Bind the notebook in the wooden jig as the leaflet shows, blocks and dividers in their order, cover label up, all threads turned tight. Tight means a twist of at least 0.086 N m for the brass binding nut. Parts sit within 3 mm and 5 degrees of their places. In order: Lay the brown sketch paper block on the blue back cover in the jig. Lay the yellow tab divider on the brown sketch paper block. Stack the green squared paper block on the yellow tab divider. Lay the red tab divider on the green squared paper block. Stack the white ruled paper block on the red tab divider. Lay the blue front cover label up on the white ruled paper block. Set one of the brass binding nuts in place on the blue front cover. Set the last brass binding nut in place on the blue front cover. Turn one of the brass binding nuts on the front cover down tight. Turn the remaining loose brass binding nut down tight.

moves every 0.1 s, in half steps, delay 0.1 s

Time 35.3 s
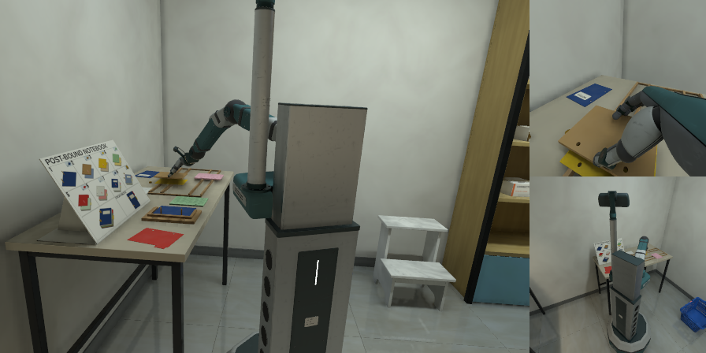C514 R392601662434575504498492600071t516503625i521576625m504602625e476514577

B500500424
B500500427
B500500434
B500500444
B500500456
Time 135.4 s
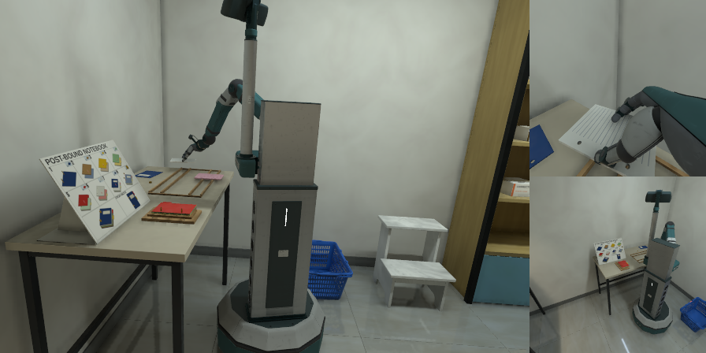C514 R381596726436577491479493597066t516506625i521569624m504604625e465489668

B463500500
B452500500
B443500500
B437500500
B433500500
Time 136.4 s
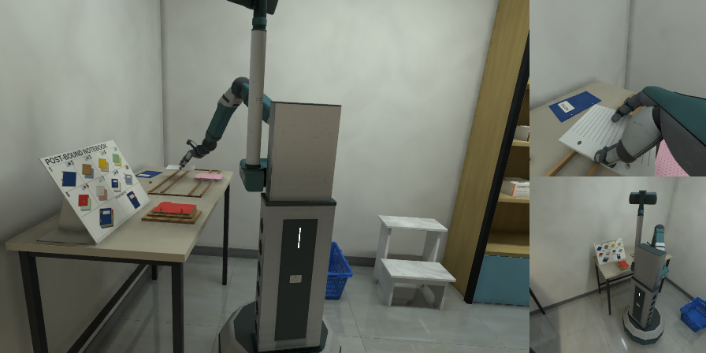C514 R391595671436577492479493597066t516506625i521569624m504604625e475489612

R500502503 B472500500
B485500500
B491500494
B484500479
B470501461
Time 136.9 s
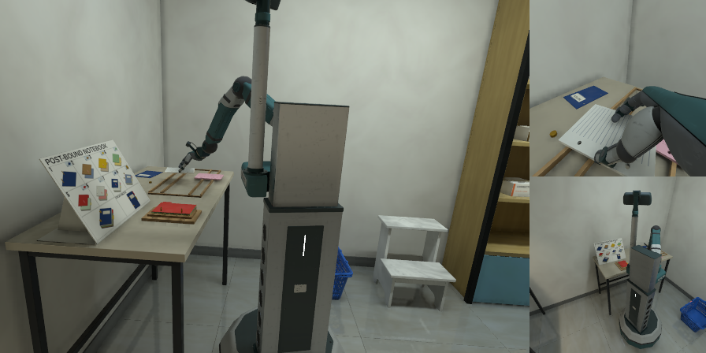C514 R395596662436577492480493598066t516506625i521569624m504604625e479490603

R504494496 B459502447
B455502443
B459502448
B470501462
B485501481
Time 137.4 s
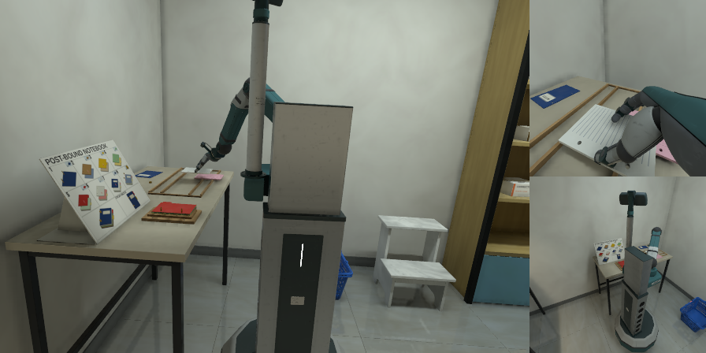C514 R420595665436577504498493600066t516506625i521569624m504604625e492489593

R499502502 B493500496
R496502502 B490500501
B480500501
B469500501
B460500501
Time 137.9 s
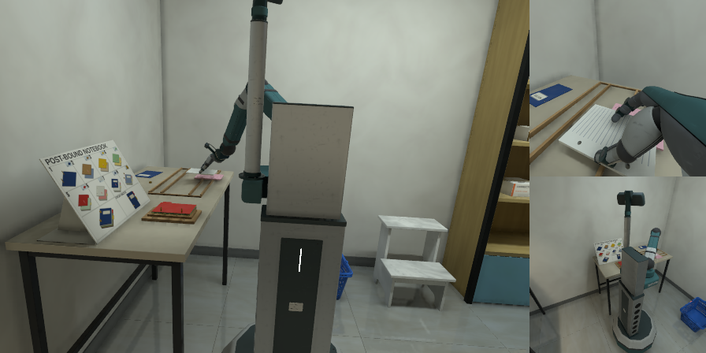C514 R422596659436577505499493600066t516506625i521569624m504604625e492490584

B453500501
B446500501
B440500501
R501498498 B435500500
B431500500
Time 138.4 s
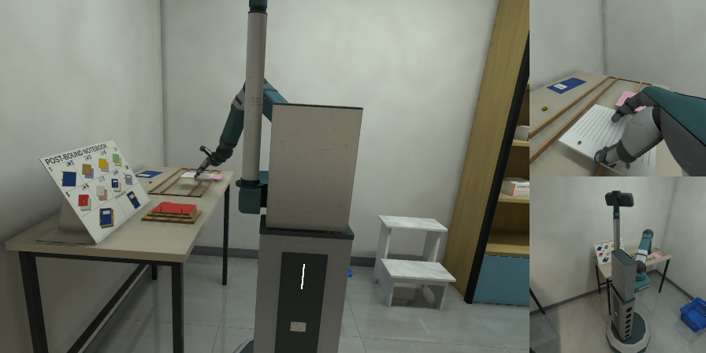C514 R421596632436577505499493600066t516506625i521569624m504604625e491489555

B428500501
B427500501
B427500501
B429500501
B431500501
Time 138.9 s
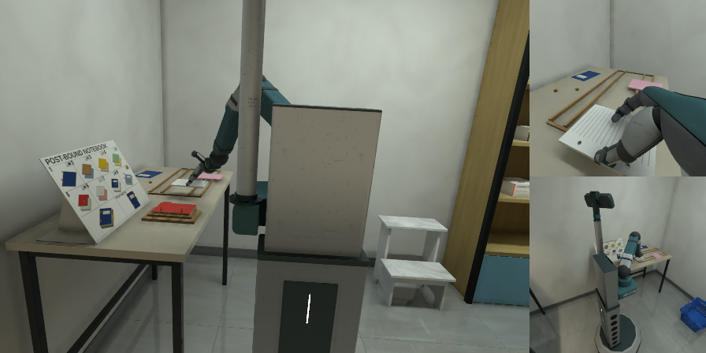C514 R419596594436577505499493600066t516506625i521569624m504604625e490489518

B435500500
B440500500
B446500500
B453500501
B461500501
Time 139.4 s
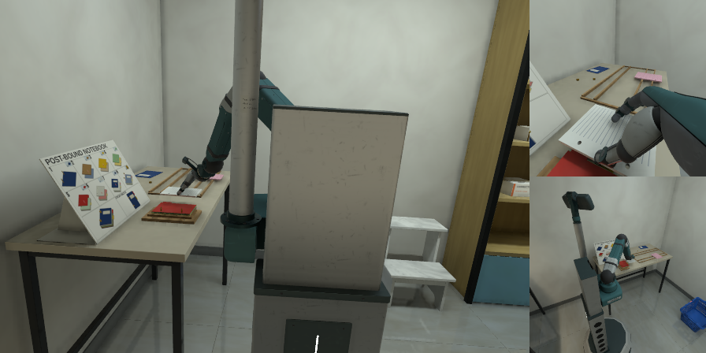C514 R418596562436577505499493600066t516506625i521569624m504604625e489489488

B470500500
B479500500
B488500500
hold
hold
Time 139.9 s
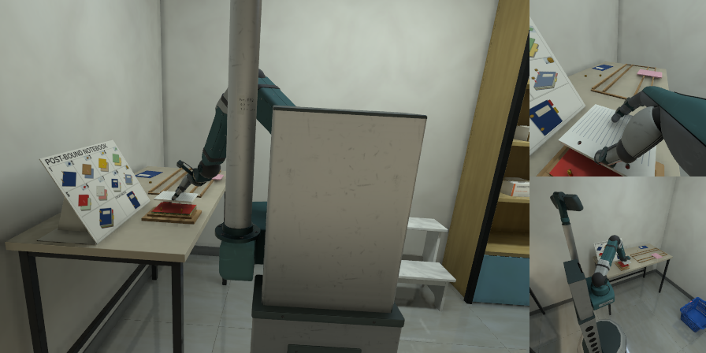C514 R418595550436577505499493600066t516506625i521569624m504604625e488489478

hold
hold
hold
R501502491
R502506482499500502500
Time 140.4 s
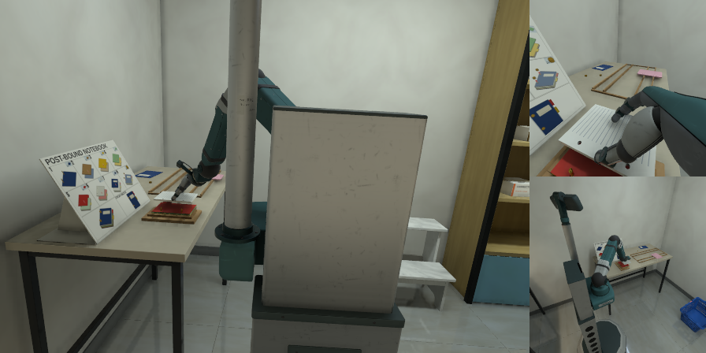C514 R418596550436577505499493600066t516506625i521569624m504604625e488489478

R501508472
R499510468498498503500
R499512476
R500512486
R500508496498500499500
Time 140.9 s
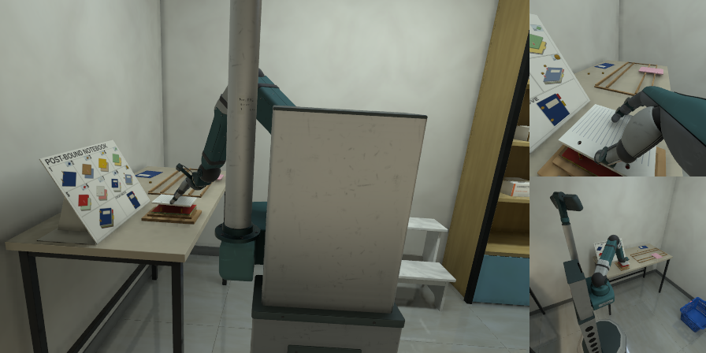C514 R418598544434575503498494600066t516506625i521569624m504604625e487489477

R501504498
hold
hold
R500500500
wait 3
R500500500
R500502500
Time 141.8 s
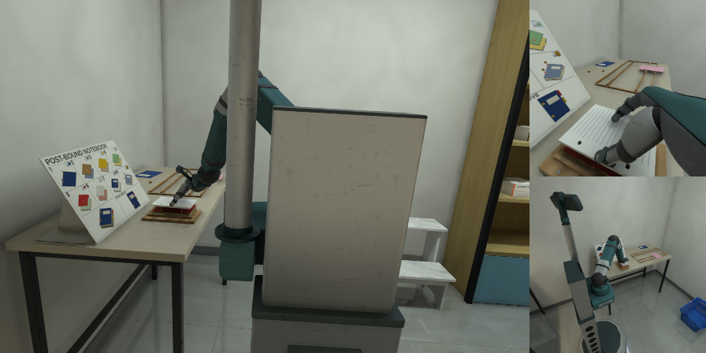C514 R418599544435576503498495600066t516506625i521569624m504604625e487490477

R500504500
R500504500
R500504500
R500506500
R500506500
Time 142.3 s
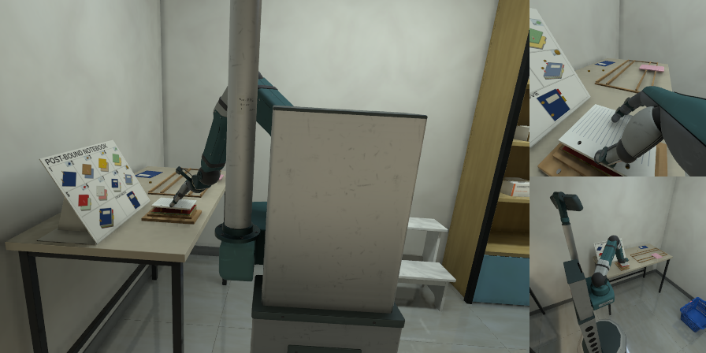C514 R418601544435576503498495600066t516506625i521569624m504604625e487491478

R500506500
R503506499
R503506499
R500506500
R500504500
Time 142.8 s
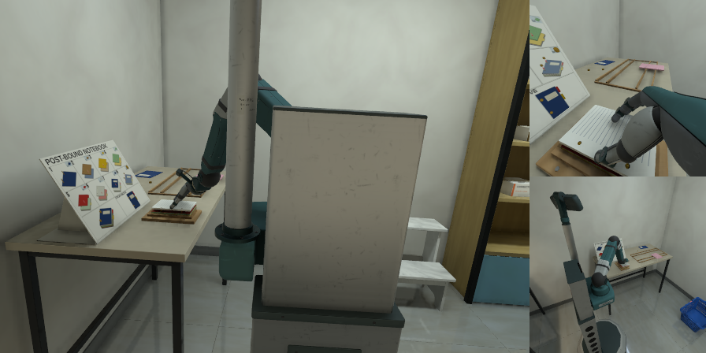C514 R418602544435576503498495600066t516506625i521569624m504604625e486492478

hold
hold
hold
R500502500502500501500
R501502498503500502500
R501504498505500503500
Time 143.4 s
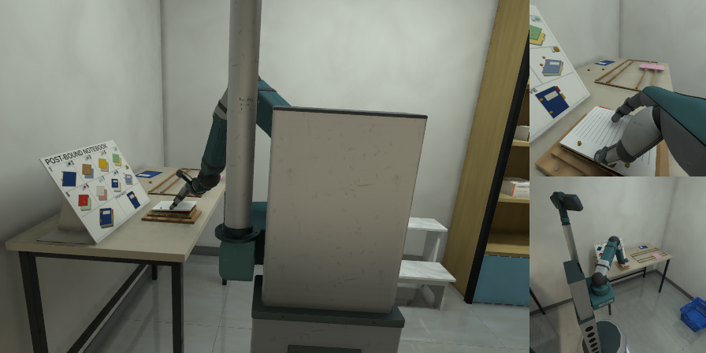C514 R418603544434575503498494600066t516506625i521569624m504604625e486492478

R501502498507500504500
R501502498507500504500
R501502498505500503500
R501502498
hold
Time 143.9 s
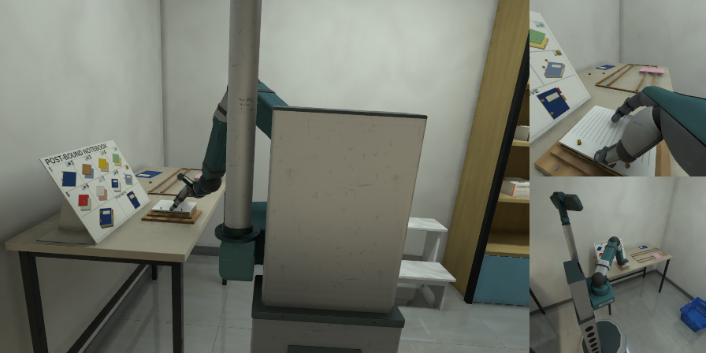C514 R418604543432573506498489599066t516506625i521569624m504604625e485494479

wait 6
Rt499506500i500504501m501492500
Rt499496500i500517503m501496500
R499500497t499486499i500531501m500501500
R499500497t499482498i500531498m500503500
Rt499484497
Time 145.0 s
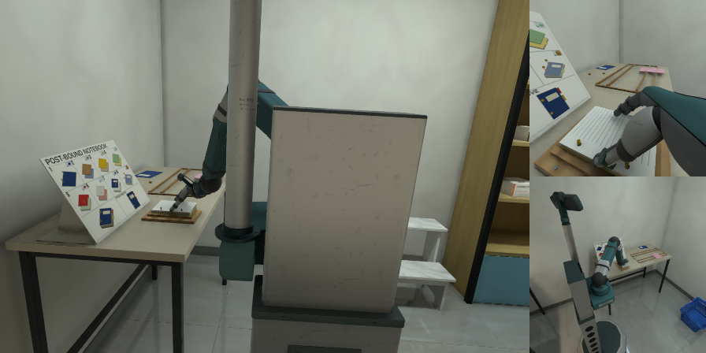C514 R418604543432573506498489599092t515494625i521598626m504605625e485494479

Rt500493498
hold
hold
R500498500
R500496500
R500492500
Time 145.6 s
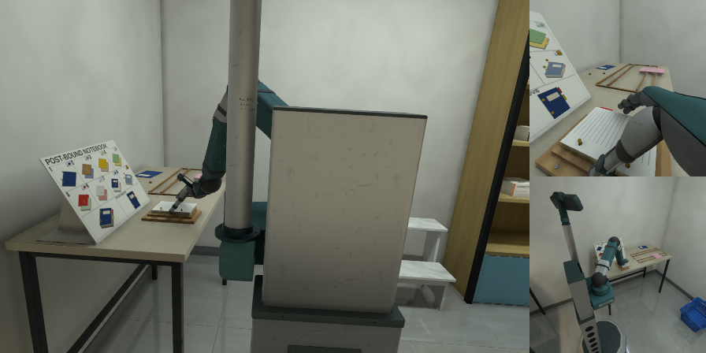C514 R418603543432573506498489599096t515487623i521606624m504607625e485493479

R500488500
R502484497
R503482492499498497500
R507480478500494493500
R514480457500490486500
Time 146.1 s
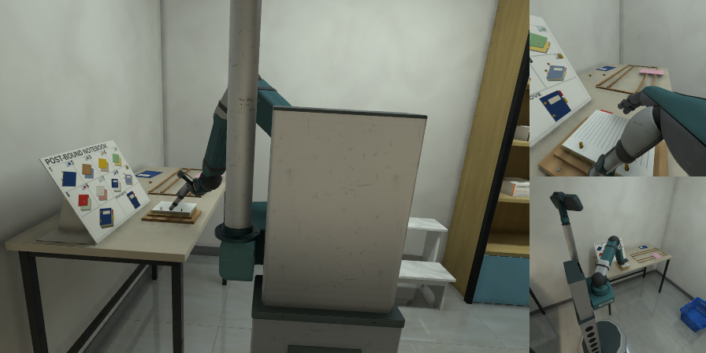C514 R418600542433574506497489599096t515487623i521606624m504607625e487489477

R524480430498484477500
R532482406498478470500
R539484392496474466500
R545486386495470463500
R550484382496466462500
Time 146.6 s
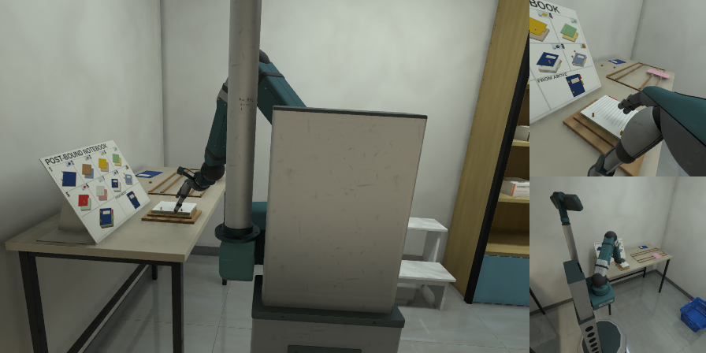C514 R427596521452587494477494597096t515487623i521606624m504607625e493474465

R553484382496464462500
R552486391495466463500
R548488405495468468500
R539490425495474475500
R528494446496482483500
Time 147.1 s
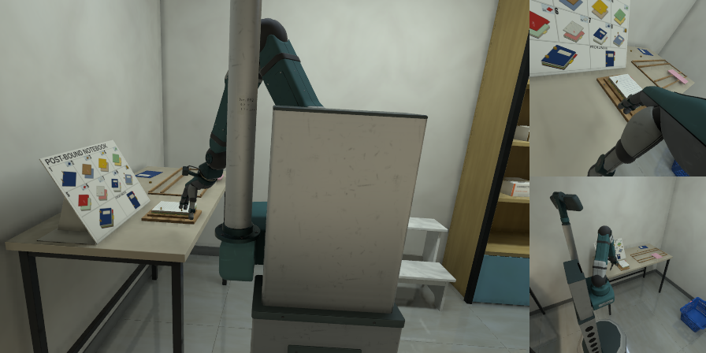C514 R442593494483597482450507586096t515487623i521606624m504607625e501463451

R515498467498488489500
hold
hold
hold
hold
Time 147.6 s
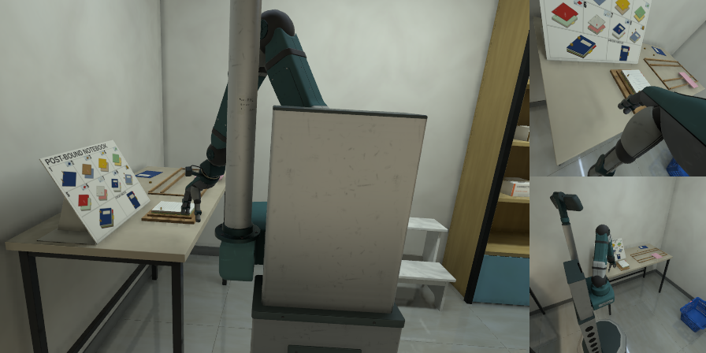C514 R445592488491598480445512583096t515487623i521606624m504607625e503461449

B502500500
B510500500
B522500500
B534500500
B544500500
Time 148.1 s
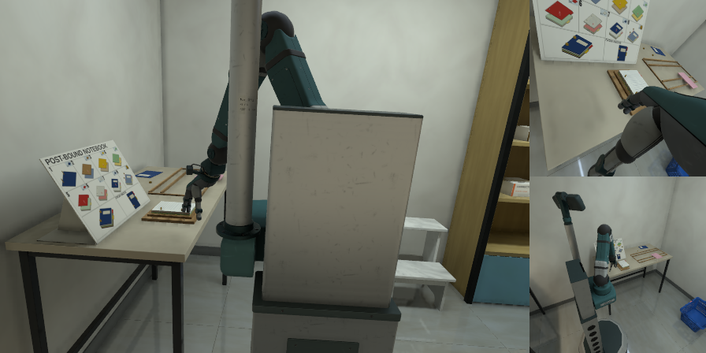C514 R446592496491598480445512583096t515487623i521606624m504607625e503461457

B553500500
B561500500
B566500500
B568500500
B569500500
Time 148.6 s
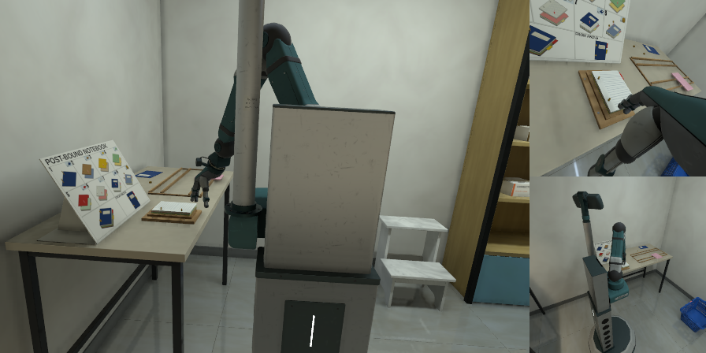C514 R446592527491598480445512583096t515487623i521606624m504607625e503461488

B567500500
B564500500
B559500500
R501498498 B551500500
B542500500
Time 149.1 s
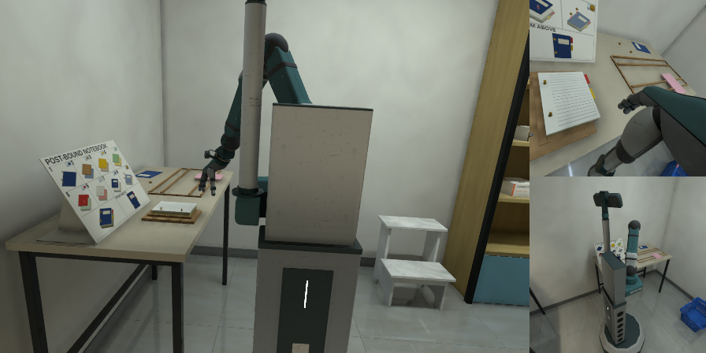C514 R447592559491598480445512583096t515487623i521606624m504607625e504461520

B531500500
B520500500
hold
B505500501
B510500504
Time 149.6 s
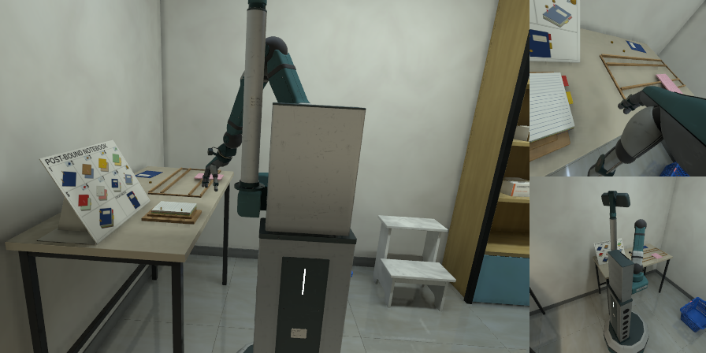C514 R447592568491598480445512583096t515487623i521606624m504607625e505461529

B519500507
B527500509
B534500512
B540501515
B547501517
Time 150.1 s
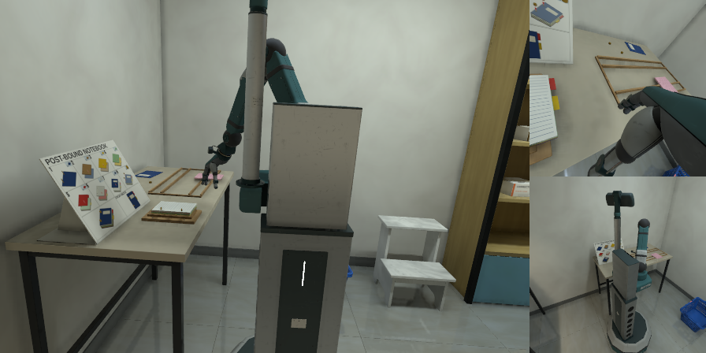C514 R445592580491598480442512581096t515487623i521606624m504607625e503461543

B554501518
B559501519
B563501522
B567501523
B570502525
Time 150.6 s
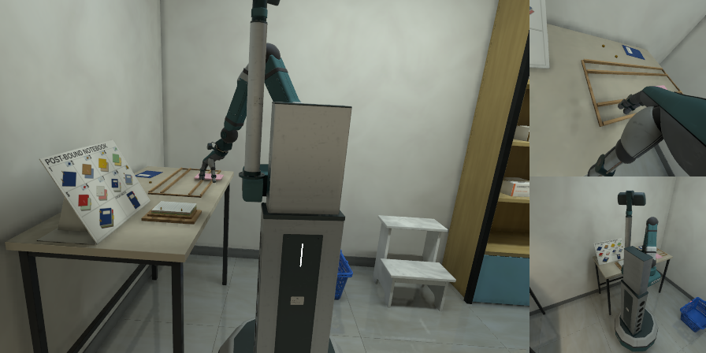C514 R438592604493598479436512576096t515487623i521606624m504607625e499461571

B573502526
R498500499 B575502525
B576502525
B575502526
B574502525
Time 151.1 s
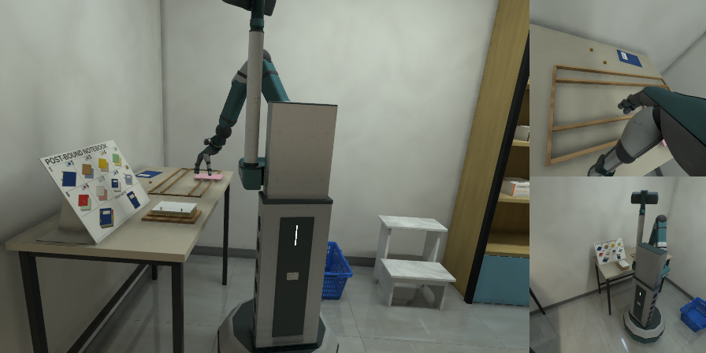C514 R426592633495598478429512570096t515487623i521606624m504607625e490461606

B573502524
B570502524
B567502522
B563501521
B558501519
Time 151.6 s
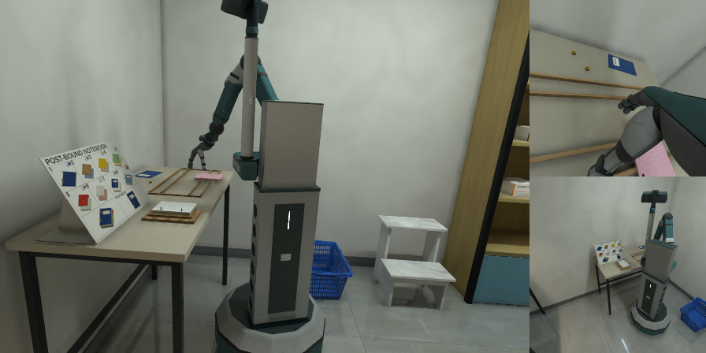C514 R413592658497598478423512563096t515487623i521606624m504607625e480461637

B553501518
R500500500 B546501516
R502500499 B541501514
B534501511
B526500508
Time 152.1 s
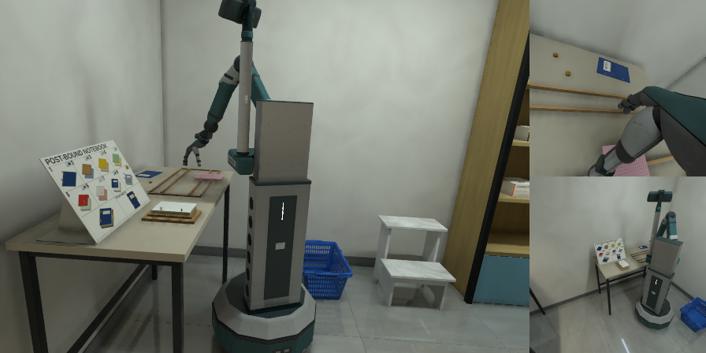C514 R404592675498598478420512559096t515487623i521606624m504607625e471461657

B518500505
B511500504
hold
hold
hold
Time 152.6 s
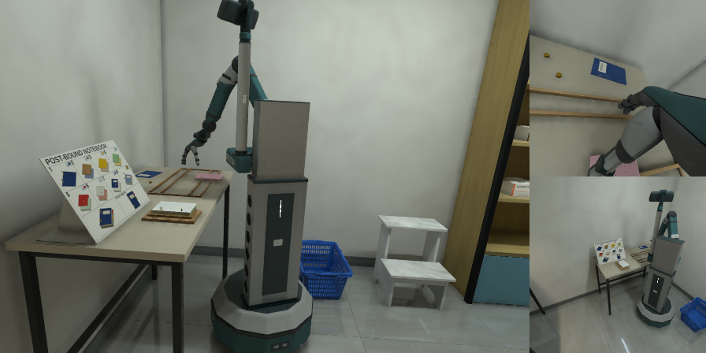C514 R402592679498598478419512558096t515487623i521606624m504607625e469461662

R488502504t500492496i500510494m500510494 B500500500
R472504509t500484492i500522485m500520486
R451508514t499478485i500520486
R433510520
R412514525500498500500i500506494m500507494
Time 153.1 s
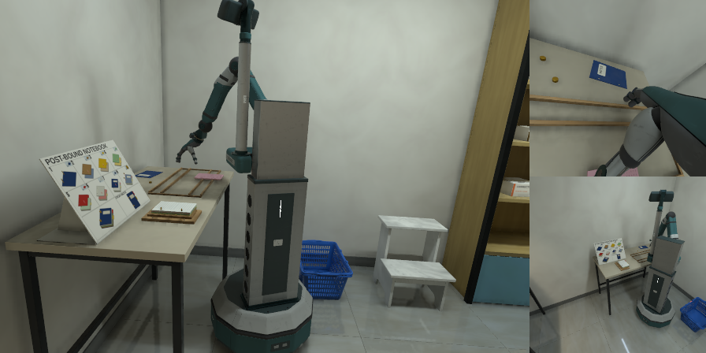C514 R392594681499597478419512558096t515470612i521626610m504626612e463465664

R398516531t500495495
R392516533t501498497
R392514533
R392514533
R395516533
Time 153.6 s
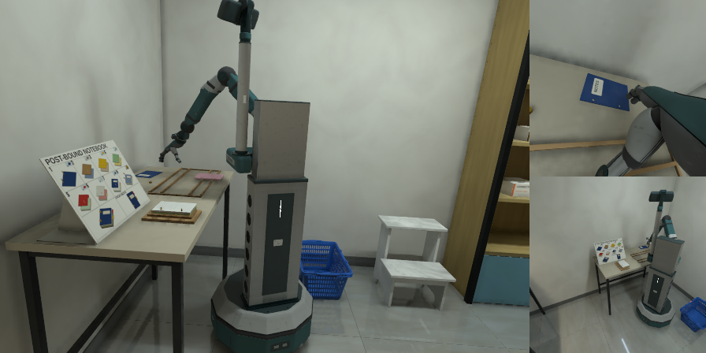C514 R365598689500597477419513557096t516464606i521629607m504630608e448479669

R404514531501498502500
R417512526
R440508520
R462504513
R483500507
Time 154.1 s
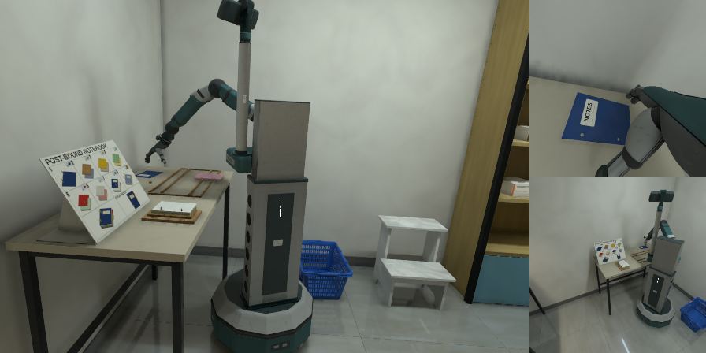C514 R346601695500598478418513556096t516463606i521629607m504630608e438492672

R495500504
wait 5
R501500502
hold
hold
hold
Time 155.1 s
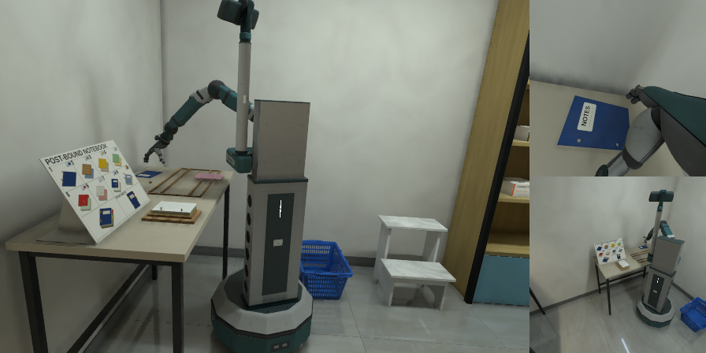C514 R346601696499598478418512557096t516463606i521629607m504630608e438492672

R492510506502496499500
R484522512503494498500
R476538518506490495500
R473544520508486494500
R481542514506490495500
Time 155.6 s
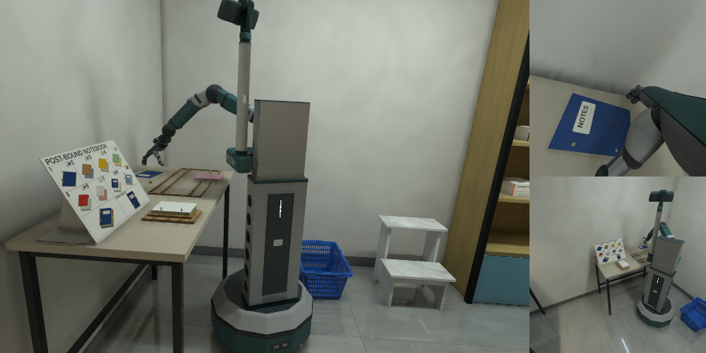C514 R341607699504598482415513551096t516463606i521629607m504630608e434501674

R492536509504494499500
R500528503
R503520500500500500500
R507512500
R510506500
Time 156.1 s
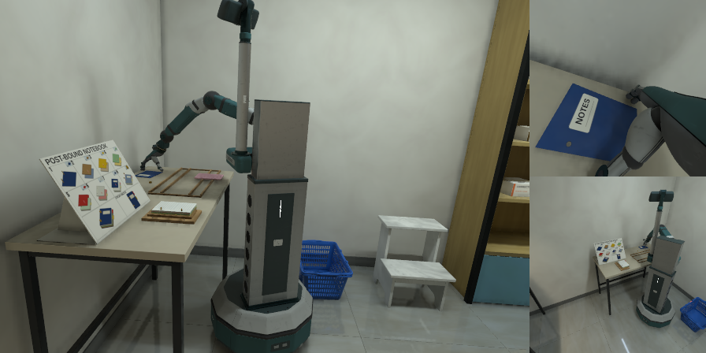C514 R341614700505598483414513549096t516463606i521629607m504630608e432506675

R517502500
R523500501500502500500
R524500502
R521500502500502500500m500499501
R520500500
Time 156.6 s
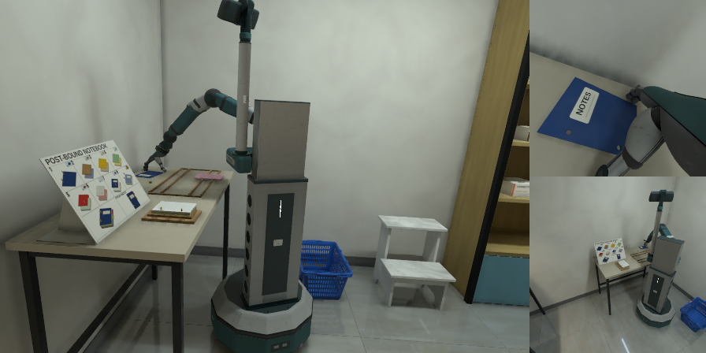C514 R346614700504599484414512550096t516463606i521629607m504631608e433502675

R520500500
R521500502499502498500
R518500501
R520502500
R520502497
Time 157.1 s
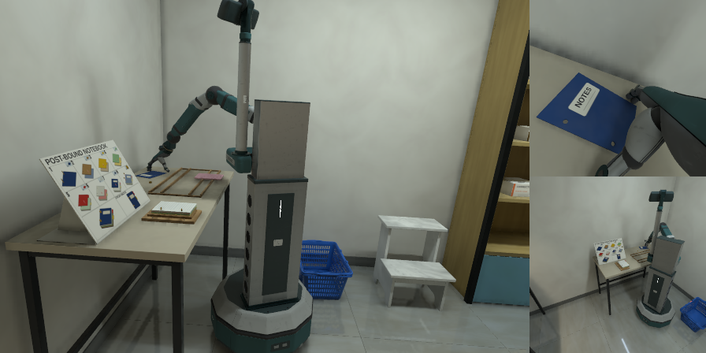C514 R351614700504599484415512551096t516463606i521629607m504631608e435499675

R520500497500502500500m500499500
R520500497
R519500499
R518500497
R519500496
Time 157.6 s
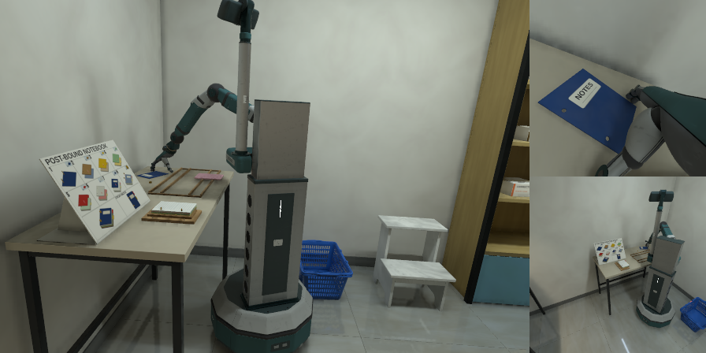C514 R356614700504599484415512552096t516463606i521629607m504631608e437496675

R519500496
R519500496
R518500494
R520500493
R520500493
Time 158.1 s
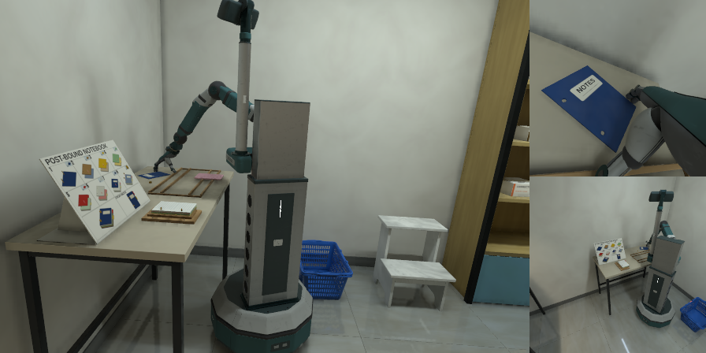C514 R361614698504599484415512552096t516463606i521629607m504631608e439493675

R518500494
R518500494
R520500493
R518500491
R518500491
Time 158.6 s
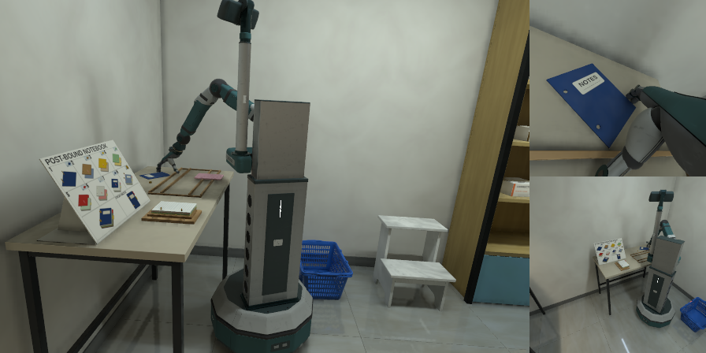C514 R366614697504599484415512552096t516463606i521629607m504631608e440490674

R517500490
R516500491
R516500491m499499501
R511498494
R506496498
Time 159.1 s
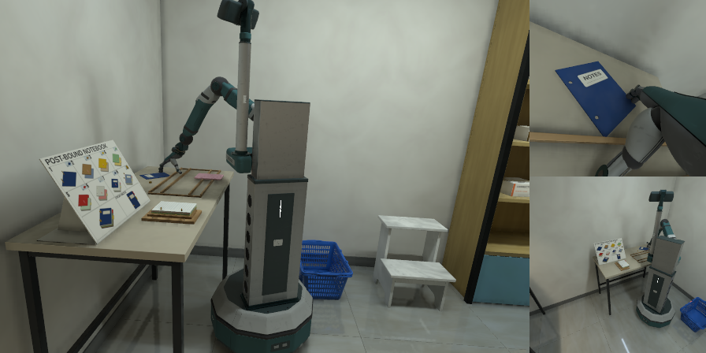C514 R369614695504599484415512552096t516463606i521629607m504632607e442488674

R500490500m500498502
R498486501
R496478501500504503500m501500500
R492474499498508507500
R480474493493518518500
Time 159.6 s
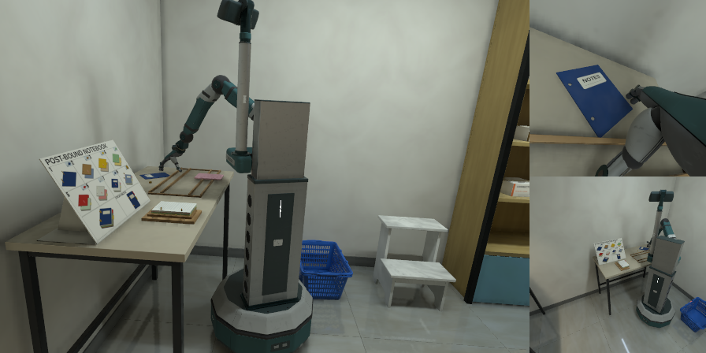C514 R369610695501598483416511554096t516463606i521629607m504630609e443485673

R466478488489526528500
R461480484485532536500
R458480484483532540500
R457482482479530543500
R457482482478528541500
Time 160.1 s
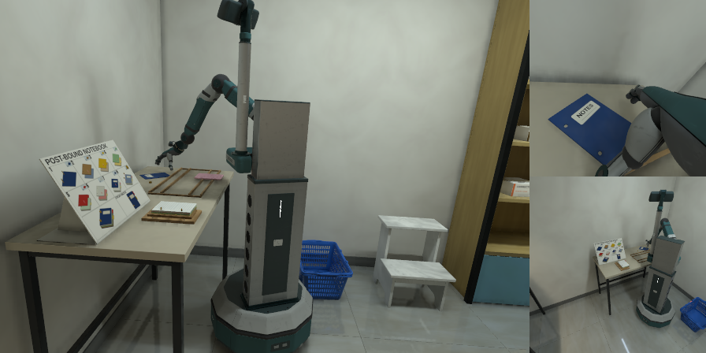C514 R357604691466590473432496573096t516463606i521629607m505630608e442485671

R465486483479520533500
R476490488483514525500
R487496492491508514500
hold
hold
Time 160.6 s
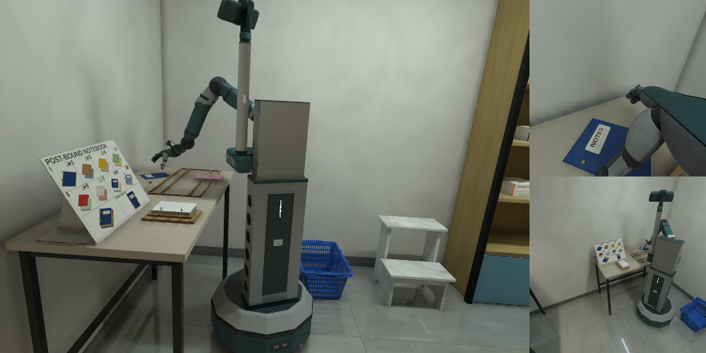C514 R351602688447579469442493581096t516463606i521629607m505630608e440488670

hold
R481508494501498504500
R459520488501498512500
R436532480499498518500
R427538479498498521500
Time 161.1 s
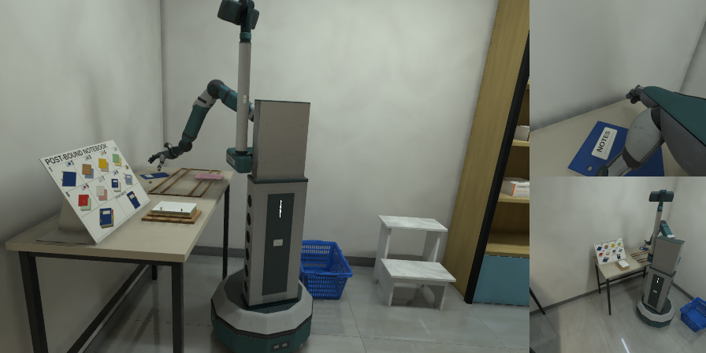C514 R343605686442575468442489581096t516463606i521629607m505630608e435495669

R444538484499498516500
R468534491500498510500
R487524500499500506500
R495518504
R498512507
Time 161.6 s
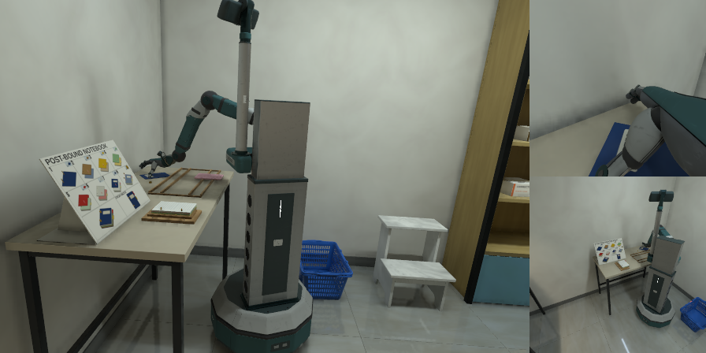C514 R334613683436569467442485580096t516463606i521629607m505630608e430507668

R496506508
R493502510500502500500
R488500511
R488500511
R488500511
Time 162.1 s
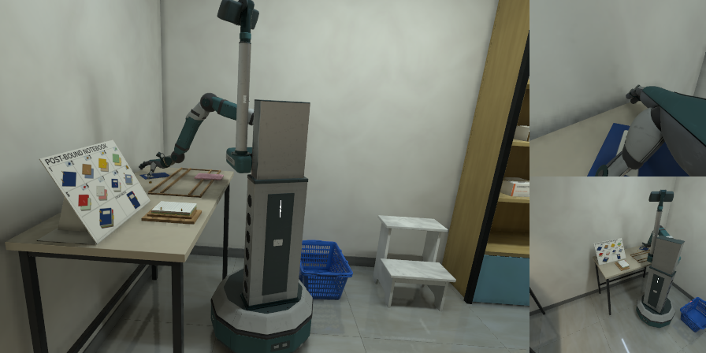C514 R332614686436569467443485581096t516463606i521629607m505630608e429509669

R490500510
R490500510
R490498510
R492500509500500500500
R495498504
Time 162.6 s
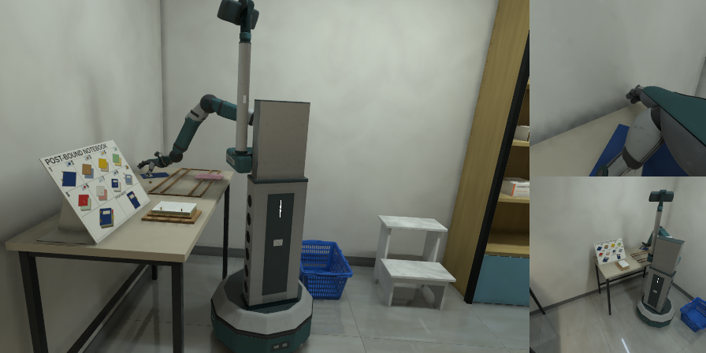C514 R329614688436570468443485581096t516463606i521629607m505630608e429511670

R498496501
R499492498
R502488499
R508482501500500500500
R521478505500502497500
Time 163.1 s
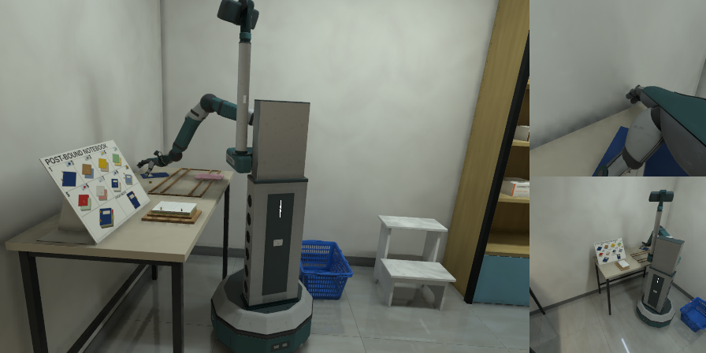C514 R329611688436570468444485581096t516463606i521629607m505630608e429509670

R556474511498504491500
R586474519498506484500
R587476517498506484500
R568482512499504488500
R539492506500502493500
